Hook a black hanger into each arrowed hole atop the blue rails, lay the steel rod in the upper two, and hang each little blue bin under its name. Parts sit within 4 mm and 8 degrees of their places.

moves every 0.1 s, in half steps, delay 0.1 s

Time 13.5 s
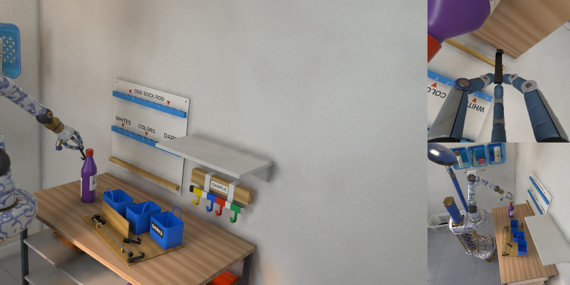C517 R347676752550566556427498568015t500484647i511509649m487508647e277587663

R575456591551518493500t500505498
R578460589550516494500
R580464584548512496500
R576466577547510497500
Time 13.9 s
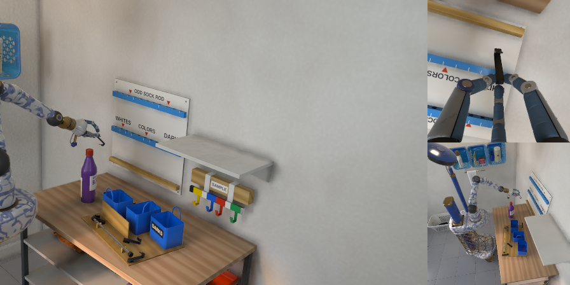C517 R363665772562540568436475573014t500487647i512511650m487508647e276599678

R565472566542508498500
R551480551534506498500
R539488535524504499500
R526494522516502499500
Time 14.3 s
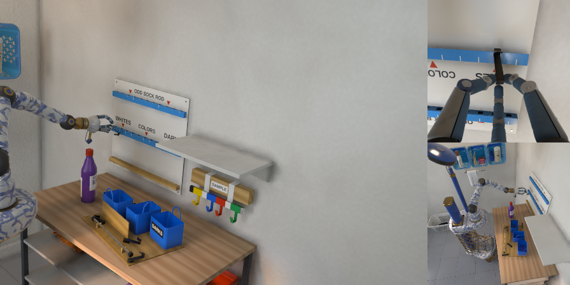C517 R376657787567517572440455566014t500487647i512511650m487508647e282610690

R514498509
hold
R501500499
hold
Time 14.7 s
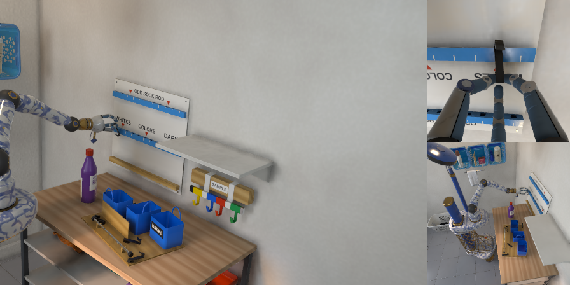C517 R380656790568512573440451564014t500487647i512511650m487508647e285613693

hold
hold
hold
R515496513
R528492523
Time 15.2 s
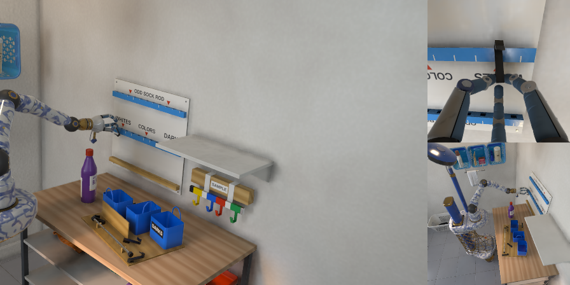C517 R380656790568512573440451564014t500487647i512511650m487508647e285613693

R529494525
R518496519
R510498510
hold
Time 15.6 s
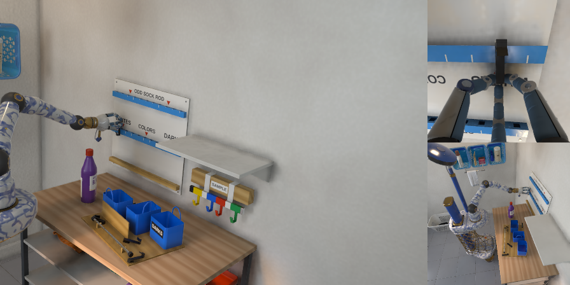C517 R385655795568512573441451564014t500487647i512511650m487508647e290616695

hold
hold
hold
R500498500
hold
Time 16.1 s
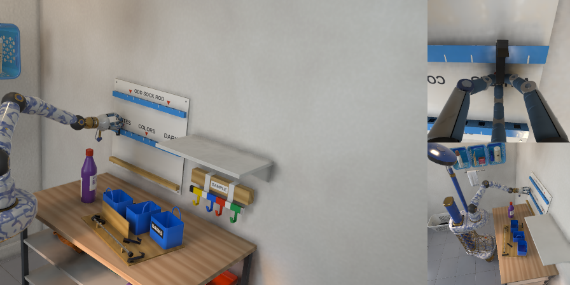C517 R386655795568512573440451564014t500487647i512511650m487508647e290616695

hold
R500500500
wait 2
R504506499497492497500
R507512499496484496500
R506514500497486497500
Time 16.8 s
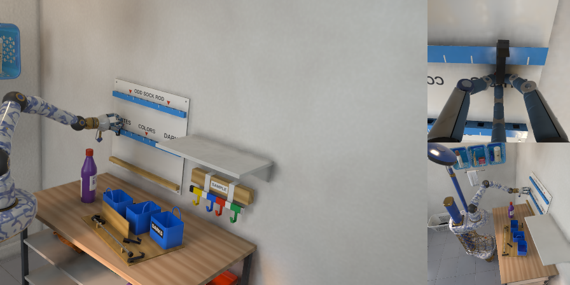C517 R386656795565512575437453562014t500487647i512511650m487508647e292615695

R500516500
R497518500
R500516500
hold
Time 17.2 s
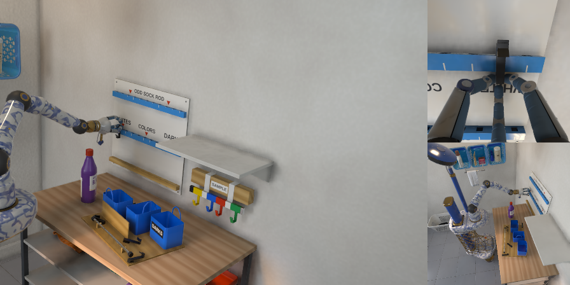C517 R386660795562512578434454560014t500487647i512511650m487508647e296614695

R500504500
hold
hold
hold
R500496500t500499500i499498499
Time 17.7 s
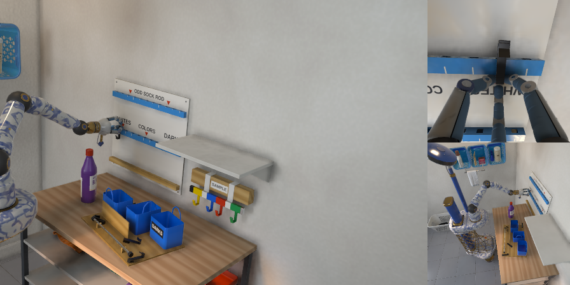C517 R386661795562513578434454560013t500487647i511511650m487508647e296615695

Rt500501500i499500500
R500496497t500499500i501501500m499501500
R499496496t500499500i502501500m498501500
R486492483t500498500i502501500m497502500
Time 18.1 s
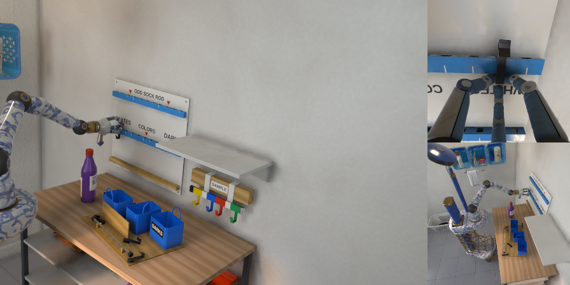C517 R386660795562513578434454560015t500486647i512512651m486508647e296614695

R477492467497500500500t500497500i503501500m497502500
R477492453482498498500t500493499i508503498m493504500
R489500445465498498500t500493499i508502497
R507514444448494497500i506500497m496502500
